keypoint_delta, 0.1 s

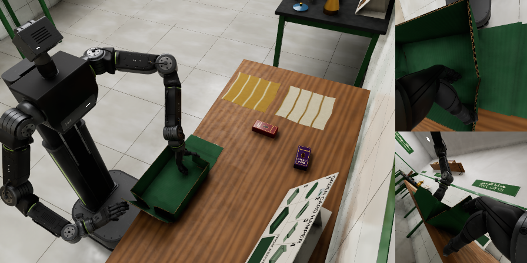R -402 1213 634, 72 60 36, 53 -80 27, 81, tips 13 -10 103, 18 92 103, 3 90 106, -10 90 102, -23 87 86. L -109 1227 879, 75 66 -6, 64 -69 33, 81, tips 13 7 102, 18 -86 105, 3 -90 106, -10 -90 102, -23 -87 86. Base. Camera 2075, -5 75 66, 100 7 0

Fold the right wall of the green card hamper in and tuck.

R501501500500499500501500500t500500500i500500500m500500500r500500500l500501499 L500509501500498500501500502t501500500i507477487m500500500r500500500l500499499
